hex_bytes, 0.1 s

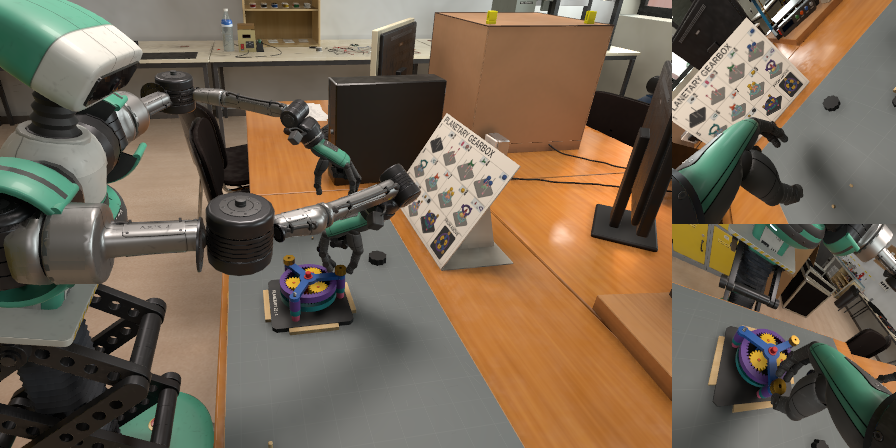R 18 547 802, -1 100 0, -95 -1 32, 24, tips 15 27 125, 24 66 126, 6 66 126, -10 41 65, -22 40 58. L 6 517 1100, 0 100 0, -99 0 11, 67, tips 15 -6 124, 24 -88 125, 6 -87 125, -10 -40 66, -21 -39 60. Base. Camera 1377, 1 49 87, 100 -2 0

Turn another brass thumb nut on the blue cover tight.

800800800800800800C2A8008008008008008008008008008008008008008008008008008008008008004F0800800800800800800800800800800800800800800800800800800
